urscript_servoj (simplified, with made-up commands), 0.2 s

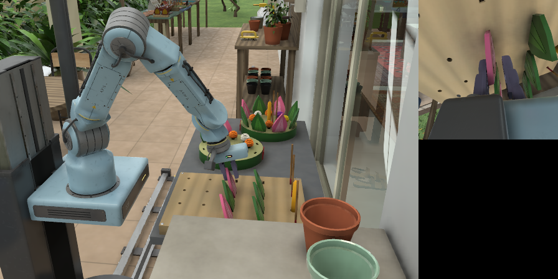R joints 42 35 52 130 -80 33 -33, 492 -13 58, 27 0 -96, 96 0 27, 20. Torso joints 484. Base. Camera 576 -1049 629, -12 91 -40, 99 13 -1
servoj([0.7346, 0.6058, 0.8999, 2.2615, -1.4015, 0.5700, -0.5702])
rq_move(184)
set_torso([0.484])
set_base([0.000, 0.000, 0.0000])

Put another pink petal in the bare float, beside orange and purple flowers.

servoj([0.7196, 0.6173, 0.8826, 2.2546, -1.4218, 0.5662, -0.5523])
